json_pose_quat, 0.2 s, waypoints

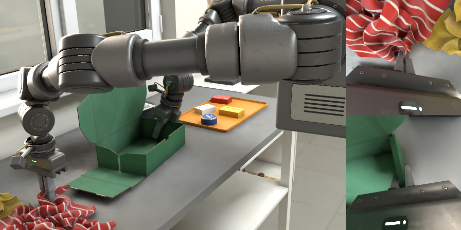R 604 -172 23, 42 0 -91, 0 -100 0, 9. L 654 290 27, 0 0 -100, 100 -9 0, 3. Base. Camera -43 932 547, 44 -83 -34, -89 -45 -4
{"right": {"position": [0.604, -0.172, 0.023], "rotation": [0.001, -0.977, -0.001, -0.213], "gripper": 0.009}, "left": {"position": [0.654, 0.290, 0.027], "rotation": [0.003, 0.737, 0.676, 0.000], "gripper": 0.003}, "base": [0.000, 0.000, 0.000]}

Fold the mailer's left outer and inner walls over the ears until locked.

{"right": {"position": [0.605, -0.174, 0.015], "rotation": [-0.001, -0.973, 0.000, -0.232], "gripper": 0.000}, "left": {"position": [0.655, 0.294, 0.027], "rotation": [0.000, 0.737, 0.676, 0.001], "gripper": 0.000}}
